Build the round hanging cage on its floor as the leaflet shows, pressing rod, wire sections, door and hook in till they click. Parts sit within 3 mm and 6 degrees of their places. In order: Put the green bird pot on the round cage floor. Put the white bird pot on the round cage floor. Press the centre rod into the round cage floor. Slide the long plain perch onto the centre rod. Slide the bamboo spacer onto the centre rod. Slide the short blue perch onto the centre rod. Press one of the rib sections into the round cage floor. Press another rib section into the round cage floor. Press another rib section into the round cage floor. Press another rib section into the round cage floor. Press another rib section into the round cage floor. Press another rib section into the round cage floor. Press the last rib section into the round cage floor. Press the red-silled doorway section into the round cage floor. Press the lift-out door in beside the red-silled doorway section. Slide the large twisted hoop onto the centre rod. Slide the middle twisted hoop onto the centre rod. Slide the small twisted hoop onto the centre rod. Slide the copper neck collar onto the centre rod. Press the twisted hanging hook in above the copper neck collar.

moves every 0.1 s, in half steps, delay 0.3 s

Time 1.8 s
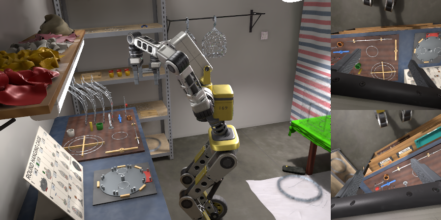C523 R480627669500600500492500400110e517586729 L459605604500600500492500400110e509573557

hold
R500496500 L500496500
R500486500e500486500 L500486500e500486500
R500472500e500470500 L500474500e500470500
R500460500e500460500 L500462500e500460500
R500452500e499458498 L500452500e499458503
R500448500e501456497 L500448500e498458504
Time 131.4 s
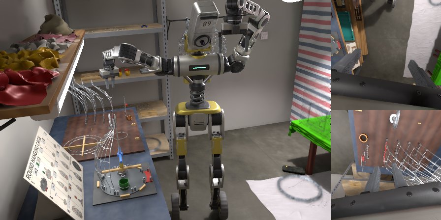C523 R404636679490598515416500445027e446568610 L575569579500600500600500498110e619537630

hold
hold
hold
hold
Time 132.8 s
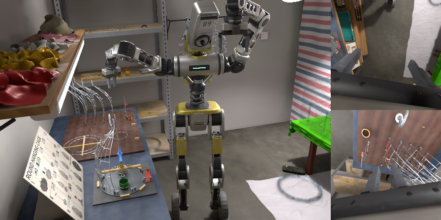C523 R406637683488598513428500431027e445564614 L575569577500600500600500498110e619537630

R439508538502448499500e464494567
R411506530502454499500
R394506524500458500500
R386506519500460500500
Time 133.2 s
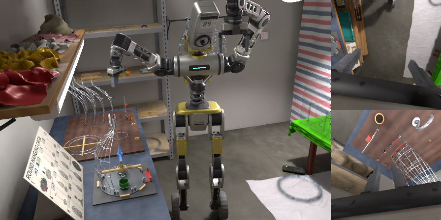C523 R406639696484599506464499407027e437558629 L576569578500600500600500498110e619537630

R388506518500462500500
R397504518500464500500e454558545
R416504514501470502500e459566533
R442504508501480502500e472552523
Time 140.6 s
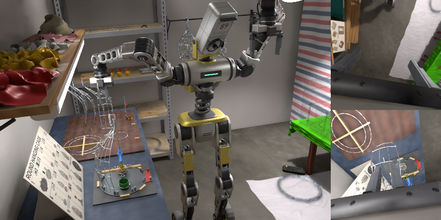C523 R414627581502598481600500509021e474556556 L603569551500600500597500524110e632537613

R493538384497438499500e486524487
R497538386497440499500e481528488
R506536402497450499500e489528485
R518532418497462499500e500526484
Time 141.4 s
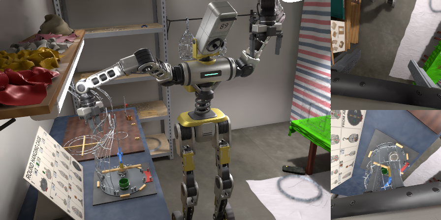C523 R415644533517598488557500582021e473567549 L603569551500600500597500524110e632537613

hold
hold
hold
hold
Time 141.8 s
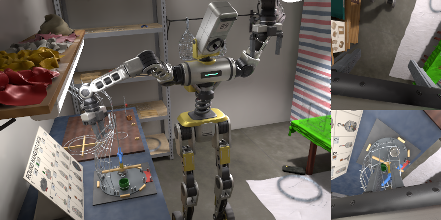C523 R420646528518598489553500585021e476568547 L603569551500600500597500524110e632537613

hold
R499498503
hold
hold
hold
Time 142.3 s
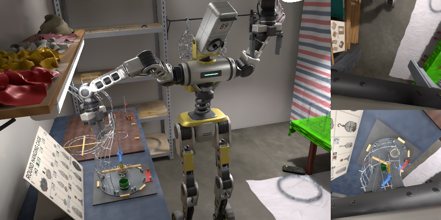C523 R419646528518598489553500585021e476568547 L603569551500600500597500524110e632537613

R506502494500502500500
R509504492499502503500
R506506494
R503510498
R500518500
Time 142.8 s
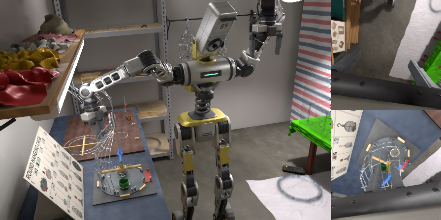C523 R420647528517598489554500584021e477568547 L603569551500600500597500524110e632537613

R498522501
R500522500
R500518500
R500510500
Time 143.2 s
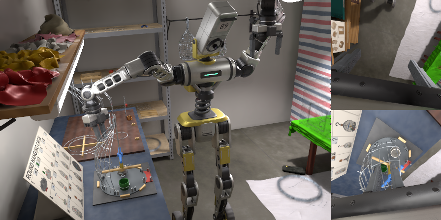C523 R420649527516598489554501584021e478569546 L603569551500600500597500524110e632537613

hold
hold
R498512501
R498522501502500499500
R497532502
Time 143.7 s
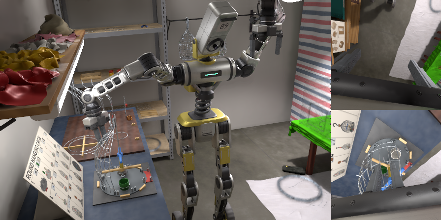C523 R421652527516598489554501584021e477570545 L603569551500600500597500524110e632537613

R497538502
R497538502
R497538502503502498500
hold
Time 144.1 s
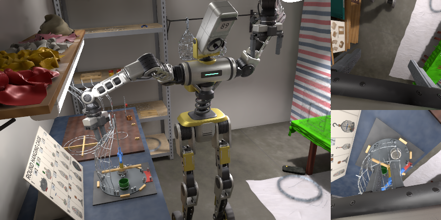C523 R420653527516598488554501584021e476571545 L604569552500600500597500524110e632537613

hold
R498528501
R498520501
R500510500500500500500
R500502500500500500510
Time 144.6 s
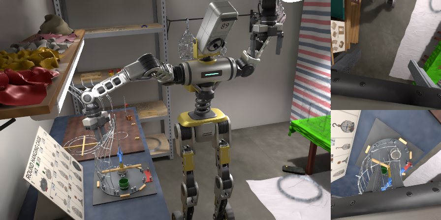C523 R420653527517598489554500584021e476572545 L604569552500600500597501524110e632537613

R500500500500500500506
R500496500
R497476502e498484508
R491458508e496476514
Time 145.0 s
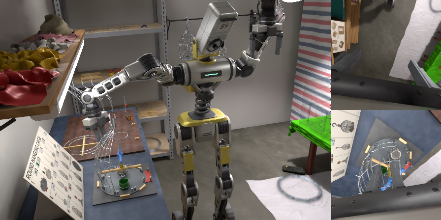C523 R420653527517598489554500584031e477571545 L603569551500600500597500524110e632537613

R477458520500504500500
R468468532500510500500
R468480560500526500500
R473484585500546500500
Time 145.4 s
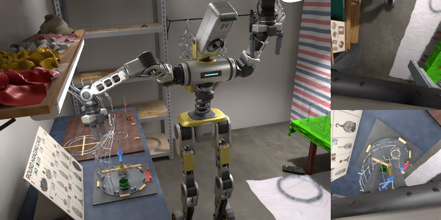C523 R420648528517598489554500584027e477568546 L603569551500600500597500524110e632537613

R480484601501562502500
R484484608503570501500e496478516
R486484612502572499500
R484484613502572499500
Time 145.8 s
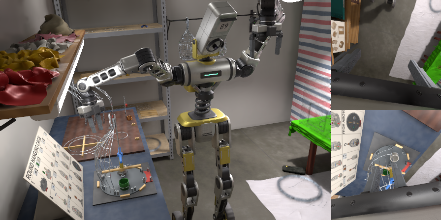C523 R413643540514598486570500572027e474565550 L603569551500600500597500524110e632537613

R484484613503572501500
R486484612503572501500
R487484606502568499500
R487486595502560499500
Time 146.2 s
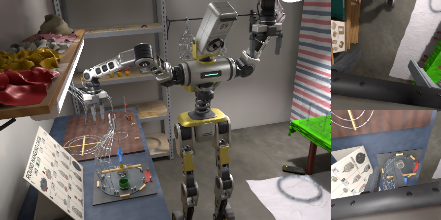C523 R410639565505598481597500525027e471561553 L603569551500600500597500524110e632537613

R491490569502542499500
R494494542502526499500
R498498520
hold
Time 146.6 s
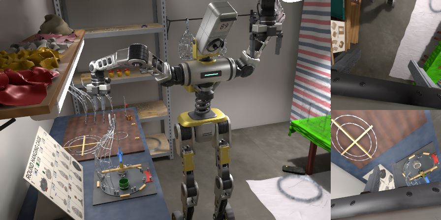C523 R407635588495598482597500475027e465562556 L603569551500600500597500524110e632537613

R500500500500500500500
hold
B499500499
B491500492
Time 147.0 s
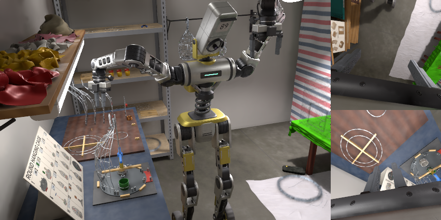C523 R406634593494598483593500463027e462562557 L603569551500600500597500524110e632537613

B477500478
R497502506500500500500 B462501464
B450502453
L496498505 B445503448
B446503448
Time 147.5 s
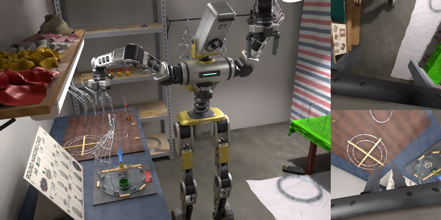C523 R403634605493598484591500459027e459562564 L598570554500600501598500519110e631537614

B452502454
B463501465
B478501479
L503502494
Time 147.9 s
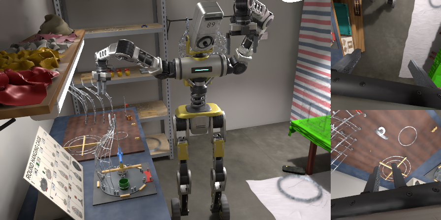C523 R396635652491598485584500446027e446562600 L581569571500600500600500504110e623537624

R501498490 L505504493
R500500493
hold
hold
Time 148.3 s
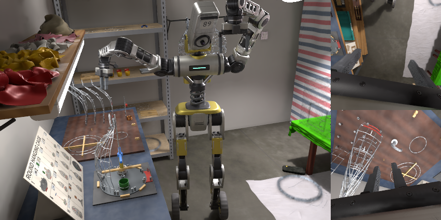C523 R396634668490598485581500441027e441562619 L576569578500600500600500499110e620537630

hold
hold
hold
hold
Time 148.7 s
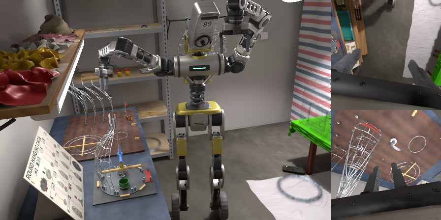C523 R396635667490598485581500441027e442562618 L576569577500600500600500499110e620537630

R504502516500508500500
R512506537500520500500
R522510566500536500500
R530512593502548499500
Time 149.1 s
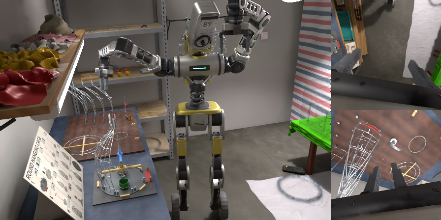C523 R396635667490598486581500441027e442562618 L576569577500600500600500499110e620537630

R535516609501556497500
R531516611502558499500
R512516597502552499500
R485512575502542499500
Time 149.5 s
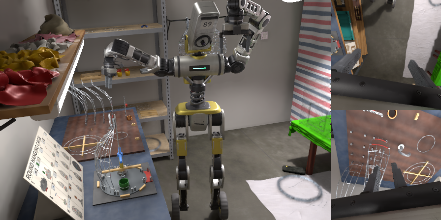C523 R401637684487599490560500420027e436564623 L576569577500600500600500499110e620537630

R448508546502528499500
R415506521500516500500
R391504503500508500500
R380504495
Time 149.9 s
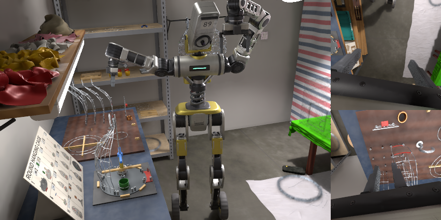C523 R401640703485599495528500404027e426570635 L576569577500600500600500499110e620537630

R378504492501502502500
R378502492
R385500492501502502500
R398502494
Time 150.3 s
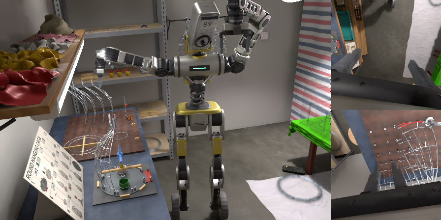C523 R378641704485599496522500403027e420577642 L576569577500600500600500499110e620537630

R425502494
R455502494498500501500
R479498496
hold
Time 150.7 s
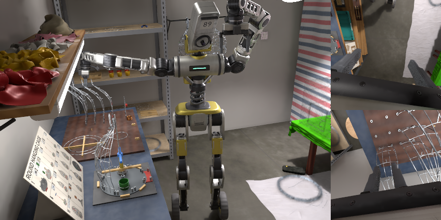C523 R354641702485599497521500402027e415587653 L576569577500600500600500499110e620537630

hold
hold
hold
hold
hold
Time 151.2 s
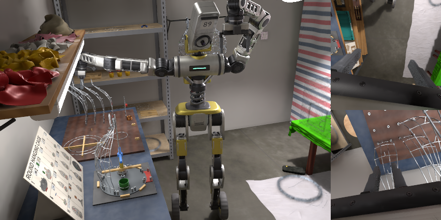C523 R350641702485599496521500402027e414591657 L576569577500600500600500499110e620537630

R499500498
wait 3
R497520499
R494540497
R489550497
R492548498
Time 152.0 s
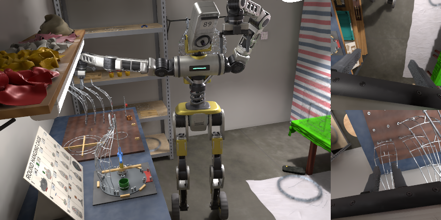C523 R350641701485599496521500402027e414591657 L576569577500600500600500499110e620537630

R496534500
R497516499
hold
R500500500
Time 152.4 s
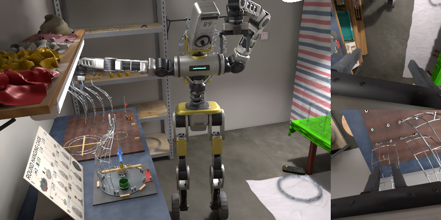C523 R349651701485599496521500402027e414594658 L576569577500600500600500499110e620537630

R500500500500500500473
hold
hold
hold
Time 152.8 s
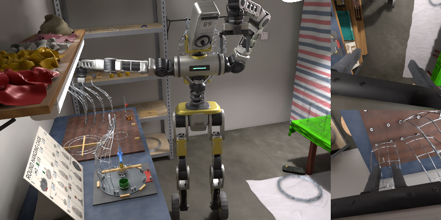C523 R348653701485599496521500402027e414594659 L576569577500600500600500499110e620537630

hold
hold
R497482499
R503462501e502484496
R526452506
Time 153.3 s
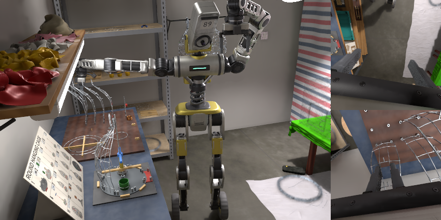C523 R348653701485599497521500402021e414594659 L576569577500600500600500499110e620537630

R557454516
R589468523
R612486523
R624498523e521452456
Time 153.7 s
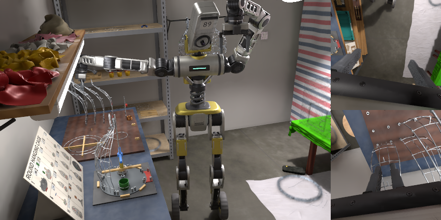C523 R352645702484599496521500402021e414591657 L576569577500600500600500499110e620538630

R625500525
R624502523
R617502516
R599500492
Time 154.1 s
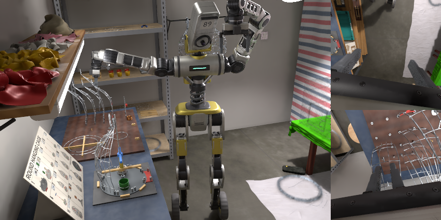C523 R376642707484599496521500402021e418580646 L576569577500600500600500499110e620537630

R579500461
R557500426
R536500398
R527502383
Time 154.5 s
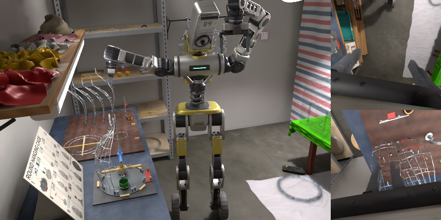C523 R400642707484599496521500402021e422574641 L576569577500600500600500499110e620537630

R523502376
R521500375500496500500
R521500375498490501500
R521500375498480501500
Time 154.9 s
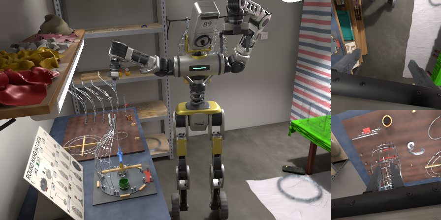C523 R408643685484599497521500402021e433567623 L576569577500600500600500499110e620537630

R522500374498470501500
R522500374498462501500e609498456
R521500372498454501500
R522500374498450501500
